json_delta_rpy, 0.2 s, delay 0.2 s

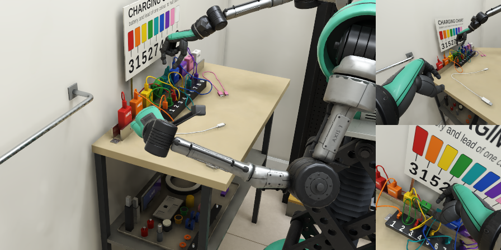R 640 -131 160, 19 24 -95, 98 7 21, 12, tips 15 27 124, 16 66 125, 7 44 75, -10 41 65, -22 39 60. L 456 304 163, 7 -62 -78, -79 45 -42, 8, tips 15 -31 125, 15 -64 125, 6 -44 74, -10 -40 66, -21 -39 60. Base. Camera 23 1179 744, 33 -80 -50, -92 -40 4

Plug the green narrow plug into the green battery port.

{}
